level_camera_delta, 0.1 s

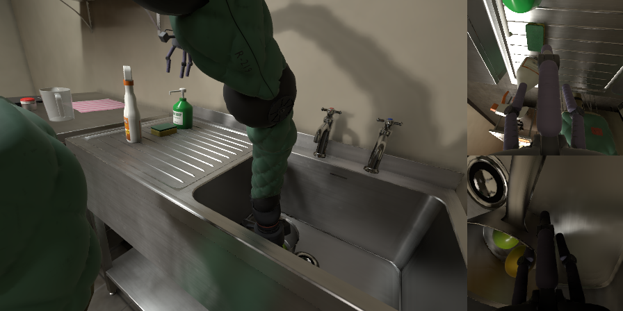R 169 571 490, 24 97 -1, -12 2 -99, 42. L -204 76 907, -18 98 2, 98 18 -8, 73. Camera 610, 3 41 91, 100 -8 0

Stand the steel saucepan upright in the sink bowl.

R498492498498500499500 L500500500
